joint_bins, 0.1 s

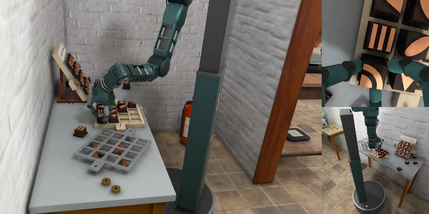R joints -75 17 85 -43 -88 -128, 277 351 50, 11 -21 -97, -97 -25 -6, 38, tips 0 -28 152, 24 14 152, -22 13 152. Torso joints 733. Base. Camera -288 1398 637, 25 -88 -41, -94 -32 9

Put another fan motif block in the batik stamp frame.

128 128 127 128 129 129 39 128 128 128 128 128 128 128 128 128 128 128 128 128
